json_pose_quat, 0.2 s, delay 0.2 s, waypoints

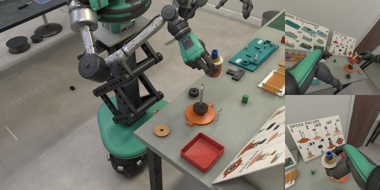R 593 -109 201, 45 44 -78, 70 -71 0, 44, tips 15 16 124, 24 75 125, 6 75 125, -10 43 56, -22 42 51. L 466 203 245, 6 -87 -49, -100 -5 -4, 96, tips 15 12 123, 21 -106 124, 4 -106 125, -13 -107 122, -28 -104 102. Camera 995 -793 779, -55 49 -67, 71 70 -7
{"right": {"position": [0.593, -0.109, 0.201], "rotation": [0.127, -0.873, -0.356, -0.308], "gripper": 0.044, "thumb": [0.015, 0.016, 0.124], "index": [0.024, 0.075, 0.125], "middle": [0.006, 0.075, 0.125], "ring": [-0.010, 0.043, 0.056], "little": [-0.022, 0.042, 0.051]}, "left": {"position": [0.466, 0.203, 0.245], "rotation": [0.336, 0.617, -0.602, 0.379], "gripper": 0.096, "thumb": [0.015, 0.012, 0.123], "index": [0.021, -0.106, 0.124], "middle": [0.004, -0.106, 0.125], "ring": [-0.013, -0.107, 0.122], "little": [-0.028, -0.104, 0.102]}}

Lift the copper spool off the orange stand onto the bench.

{"right": {"position": [0.595, -0.055, 0.120], "rotation": [0.129, -0.871, -0.359, -0.309], "gripper": 0.030, "thumb": [0.018, 0.045, 0.117], "index": [0.023, 0.061, 0.122], "middle": [0.006, 0.060, 0.121], "little": [-0.021, 0.041, 0.051]}, "left": {"position": [0.465, 0.203, 0.245]}}
